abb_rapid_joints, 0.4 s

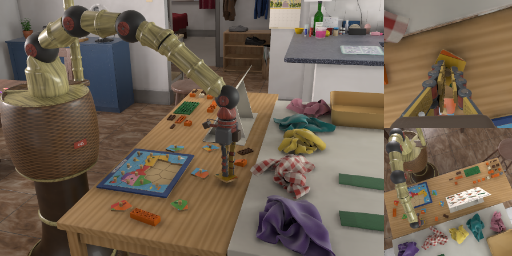R joints -16 61 21 46 0 52 6, 786 210 51, 0 0 -100, 17 -99 0, 9. Torso joints 307. Base. Camera 1470 -808 725, -59 71 -38, 78 63 -3
MoveAbsJ [-15.5,61.4,20.6,45.8,-0.3,51.8,6.1], vmax, fine, tool0;
g_MoveTo 8.9;
Set_torso [306.6];
Set_base [0.0,0.0,0.0];

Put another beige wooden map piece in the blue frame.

MoveAbsJ [-15.9,48.3,26.6,58.0,-0.2,46.8,18.8], vmax, fine, tool0;
g_MoveTo 0.3;
Set_base [0.1,-0.2,0.0];
